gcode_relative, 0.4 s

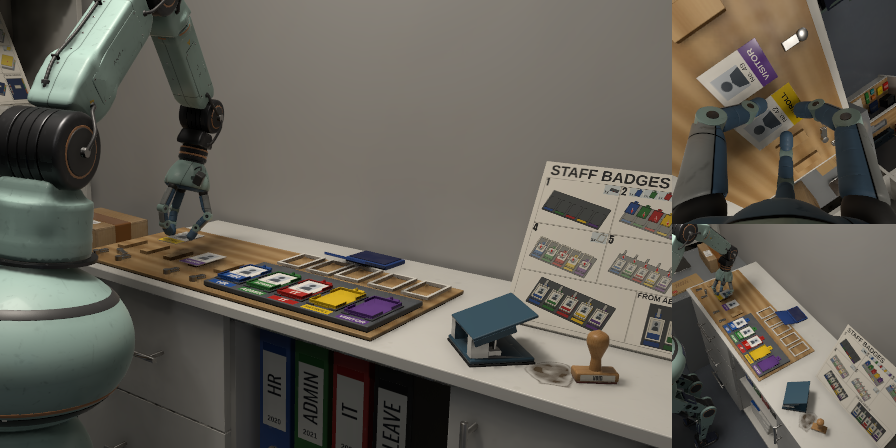R 391 187 72, -30 0 -95, -48 86 15, 40, tips 0 -30 146, 18 11 144, -27 19 146. Base. Camera -708 -1054 477, 78 58 -23, 60 -80 2

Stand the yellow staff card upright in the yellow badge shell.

G91 G1 X-6.4 Y-84.9 Z5.9 A-0.3 B0.1 C-0.6 S25.4
